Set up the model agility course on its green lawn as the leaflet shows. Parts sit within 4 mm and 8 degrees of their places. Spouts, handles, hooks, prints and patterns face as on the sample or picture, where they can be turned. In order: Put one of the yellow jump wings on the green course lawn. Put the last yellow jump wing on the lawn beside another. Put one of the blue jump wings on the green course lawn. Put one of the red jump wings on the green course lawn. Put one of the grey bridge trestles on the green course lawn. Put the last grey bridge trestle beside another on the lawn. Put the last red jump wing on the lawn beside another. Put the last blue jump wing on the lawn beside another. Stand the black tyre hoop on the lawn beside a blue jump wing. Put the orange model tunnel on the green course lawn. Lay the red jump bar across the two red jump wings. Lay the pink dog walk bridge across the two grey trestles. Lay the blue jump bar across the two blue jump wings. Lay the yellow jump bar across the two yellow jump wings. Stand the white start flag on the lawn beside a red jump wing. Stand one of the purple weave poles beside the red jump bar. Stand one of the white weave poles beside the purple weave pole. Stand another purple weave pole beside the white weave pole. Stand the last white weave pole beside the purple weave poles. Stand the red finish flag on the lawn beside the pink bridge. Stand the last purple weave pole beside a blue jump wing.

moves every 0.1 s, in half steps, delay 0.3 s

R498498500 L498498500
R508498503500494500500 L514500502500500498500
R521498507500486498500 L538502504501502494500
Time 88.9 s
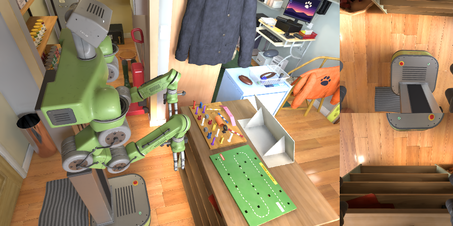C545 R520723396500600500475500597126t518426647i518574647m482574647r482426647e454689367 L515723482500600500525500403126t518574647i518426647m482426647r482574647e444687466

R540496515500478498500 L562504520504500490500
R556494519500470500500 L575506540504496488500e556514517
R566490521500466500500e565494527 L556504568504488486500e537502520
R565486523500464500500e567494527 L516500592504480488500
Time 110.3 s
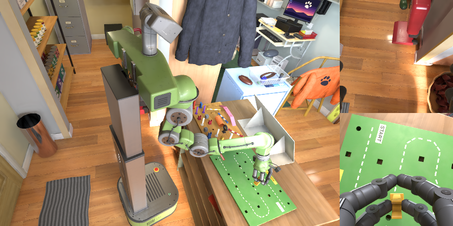C545 R637743371523591465416500445000t518495646i518507646m482512647r482488647e550707401 L429697605484587547595500531126t518574647i518426647m482426647r482574647e460694522

R497534455498512498500i500497499
R497526481500506500500
hold
hold
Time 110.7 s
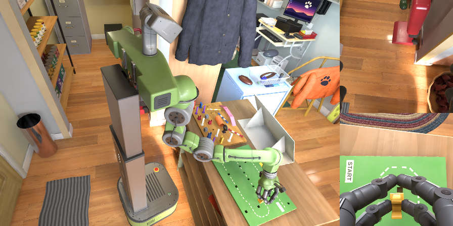C545 R637747350515591461407500464000t518495646i518507646m482512647r482488647e555707395 L429697605484587547595500531126t518574647i518426647m482426647r482574647e460694522

hold
hold
hold
R500500500
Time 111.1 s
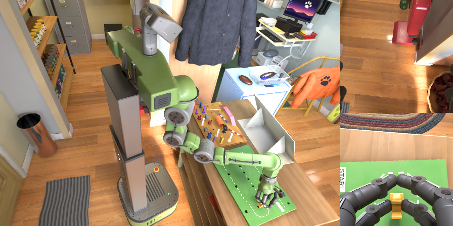C545 R636751347514591461406500467000t518495646i518508646m482512647r482488647e555708394 L429697605484587547595500531126t518574647i518426647m482426647r482574647e460694522

hold
hold
R498498500
hold
hold
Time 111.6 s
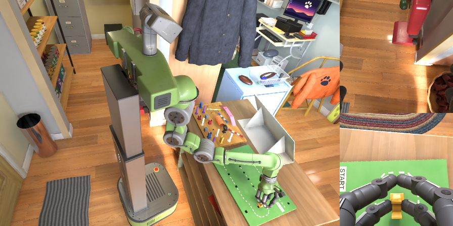C545 R637751348514591460406500466000t518495646i518508646m482512647r482488647e555708394 L429697605484587547595500531126t518574647i518426647m482426647r482574647e461694522

hold
R496508497
R497514495500498500500
R497520495
R496520497
hold
R498506500t500503499m500494498r500506498
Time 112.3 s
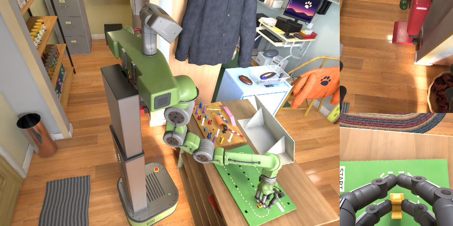C545 R636752347514591460406500466000t518495646i518508646m482512647r482488647e555709394 L429697605484587547595500531126t518574647i518426647m482426647r482574647e461694522

hold
hold
hold
hold
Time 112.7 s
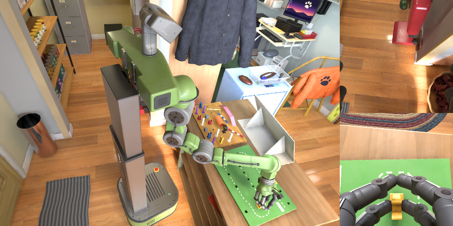C545 R636755347514591461406500466000t518495646i518508646m482512647r482488647e554709394 L429697605484587547595500531126t518574647i518426647m482426647r482574647e461694522

Rt500502499
Rt500498499i500500499m500497498r500503498
Rt500492500i500506500m500502499r500499499
Rt500488501i500510501m500505500r500495500
Rt500490501
hold
